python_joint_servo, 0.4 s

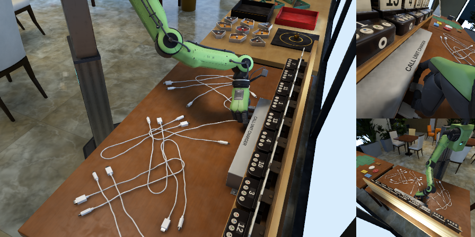R joints 13 38 58 -84 129, 383 -605 824, 22 -18 -96, -73 -68 -3, 3, tips 13 35 105, 25 62 109, 7 45 63, -10 43 55. Torso joints 802. Base. Camera -174 -1244 1536, 30 70 -65, 92 -39 1
arm.servo_j([0.227, 0.667, 1.014, -1.468, 2.253])
arm.gripper.move(0.003)
arm.move_thumb(0.013, 0.035, 0.105)
arm.move_index(0.025, 0.062, 0.109)
arm.move_middle(0.007, 0.045, 0.063)
arm.move_ring(-0.010, 0.043, 0.055)
torso.move(0.802)
base.move(0.000, 0.000, 0.000)

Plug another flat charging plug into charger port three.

arm.servo_j([0.222, 0.668, 1.029, -1.470, 2.252])
arm.gripper.move(0.012)
arm.move_thumb(0.013, 0.028, 0.105)
arm.move_index(0.019, 0.067, 0.108)
arm.move_ring(-0.010, 0.044, 0.055)
base.move(0.000, 0.000, 0.001)
